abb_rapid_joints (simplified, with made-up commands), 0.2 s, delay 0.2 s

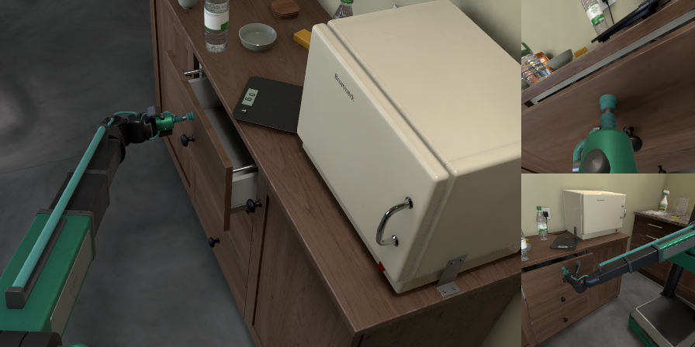R joints 14 70 152 152 -98 -69 -54, 794 -372 736, 15 -99 0, -96 -15 -25, 0. Torso joints 502. Camera -373 -190 1794, 65 -21 -73, -24 -97 7
MoveAbsJ [14.2,70.1,151.8,151.8,-98.4,-68.5,-54.0], v10, fine, tool0;
g_MoveTo 0.0;
Set_torso [501.6];

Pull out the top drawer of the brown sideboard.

MoveAbsJ [8.2,69.5,138.8,138.8,-96.3,-74.3,-54.1], v300, fine, tool0;
